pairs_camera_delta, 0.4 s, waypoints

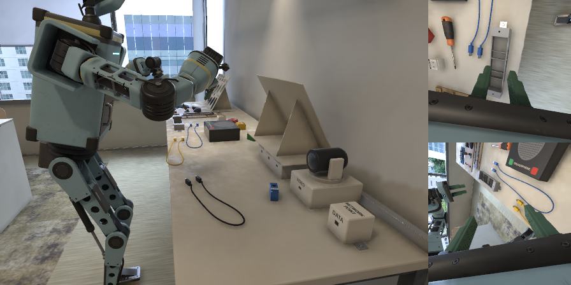R -59 -233 1158, -23 33 91, 58 80 -15, 83. L -277 -271 1574, 34 91 22, -94 34 5, 30. Base. Camera 417, -1 -95 -31

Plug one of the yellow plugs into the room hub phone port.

R: position x=+8 y=+7 z=+2 rotation rx=-1.7 ry=-0.5 rz=+1.4 grip=-52 | L: position x=+24 y=+36 z=-26 rotation rx=+0.2 ry=+0.1 rz=-0.6 | base forward=+0 left=+0 turn_left=+0.0
